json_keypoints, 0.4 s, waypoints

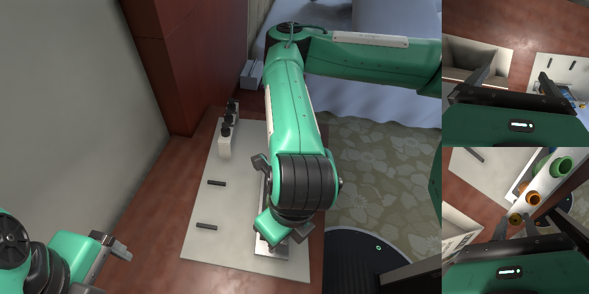R 428 64 944, 1 0 -100, -62 -79 -1, 37. L 663 253 1061, 0 0 -100, 0 -100 0, 110. Camera 472 227 1414, 22 -59 -78, -96 -26 -7
{"right": {"points": [426.8, 63.4, 1064.3, 445.2, 86.0, 944.5, 410.1, 41.3, 944.1]}, "left": {"points": [662.8, 252.9, 1181.4, 662.6, 188.0, 1061.4, 662.4, 318.0, 1061.4]}}

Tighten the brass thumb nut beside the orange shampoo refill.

{"right": {"points": [426.7, 63.8, 1064.5, 433.7, 71.9, 944.5, 421.3, 56.1, 944.4]}, "left": {"points": [662.7, 252.6, 1181.5, 662.6, 187.8, 1061.4, 662.5, 317.8, 1061.6]}}
